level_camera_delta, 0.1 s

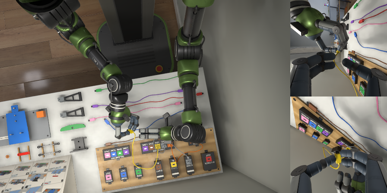R -55 1280 -51, 35 72 -60, 58 33 74, 9, tips 0 -14 128, 12 12 130, -12 13 130. L -17 1261 -58, -97 25 -1, 25 97 -5, 15, tips 0 17 130, 12 -15 130, -12 -15 130. Base. Camera 1401, 0 100 8, 100 0 0

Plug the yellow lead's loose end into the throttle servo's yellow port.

R500500500500500500491t500504498i500496498m500497499 L492502500498501502500t500500500i500500500m500500500 B500500500
